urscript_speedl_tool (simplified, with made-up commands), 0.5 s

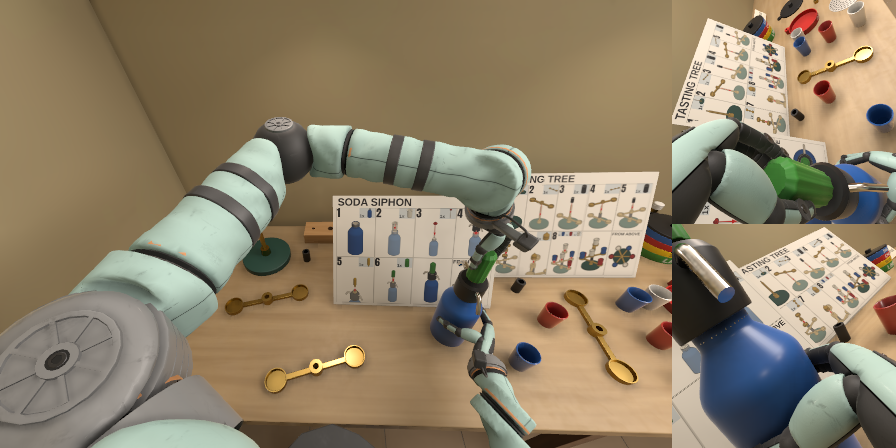R 256 556 312, -47 23 85, 88 2 48, 76, tips 14 -4 104, 19 85 104, 5 85 106. L 258 379 315, -16 98 -10, -85 -19 -50, 26, tips 13 -18 104, 18 -59 106, 3 -55 105. Base. Head 34 38. Camera 646, -2 66 75, 100 4 0

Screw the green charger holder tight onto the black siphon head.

right: speedl(in_tool([0.000, 0.000, 0.000, 0.00, 0.00, 0.00]), a=5)
right: rq_move(61)
right: set_thumb([0.000, 0.000, 0.000])
right: set_index([0.000, 0.000, 0.000])
right: set_middle([0.000, 0.000, 0.000])
left: speedl(in_tool([0.004, -0.001, 0.000, -0.03, -0.40, 1.93]), a=5)
left: rq_move(221)
left: set_thumb([0.001, 0.003, 0.002])
left: set_index([0.000, -0.004, 0.002])
left: set_middle([0.000, -0.002, 0.001])
set_base([0.000, 0.000, 0.000])
set_head([0.00, 0.00])
